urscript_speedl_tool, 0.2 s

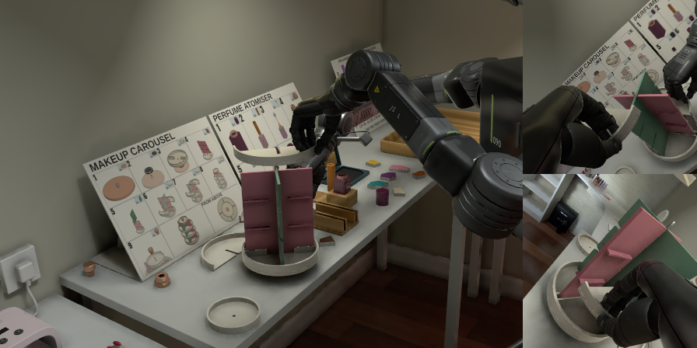R 72 618 1343, -20 96 -21, -59 -29 -75, 0, tips 16 37 124, 21 53 126, 5 52 124, -12 50 122, -27 49 109. L 84 407 1141, -15 98 14, 69 21 -69, 0, tips 15 -40 124, 21 -57 125, 4 -55 125, -13 -55 122, -28 -54 110. Base. Camera 1524, -2 37 93, 100 6 0

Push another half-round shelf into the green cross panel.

speedl(in_tool([0.026, 0.023, 0.005, -0.01, 0.05, 0.02]), a=5) # right
rq_move(255) # right
set_thumb([-0.005, -0.001, 0.000]) # right
set_index([0.000, 0.000, 0.000]) # right
set_middle([0.000, 0.000, 0.000]) # right
set_ring([0.000, 0.000, 0.000]) # right
set_little([0.000, 0.000, 0.000]) # right
speedl(in_tool([0.000, 0.000, 0.000, 0.00, 0.00, 0.00]), a=5) # left
rq_move(255) # left
set_thumb([0.000, 0.000, 0.000]) # left
set_index([0.000, 0.000, 0.000]) # left
set_middle([0.000, 0.000, 0.000]) # left
set_ring([0.000, 0.000, 0.000]) # left
set_little([0.000, 0.000, 0.000]) # left
set_base([0.000, 0.000, 0.00])
